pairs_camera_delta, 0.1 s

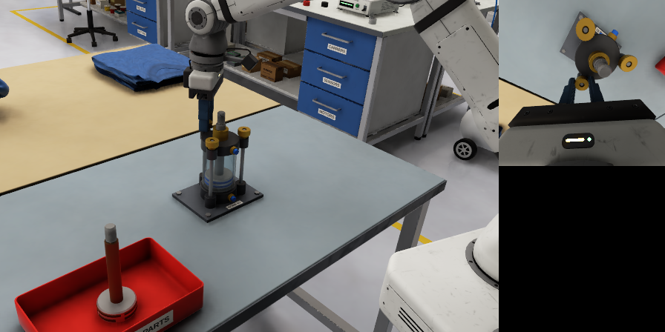R -91 -92 1047, -6 86 50, -15 49 -86, 24. Camera 611, 7 -86 -50

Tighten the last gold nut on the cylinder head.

position x=+0 y=+0 z=+0 rotation rx=-0.5 ry=+6.7 rz=+3.8 grip=+15
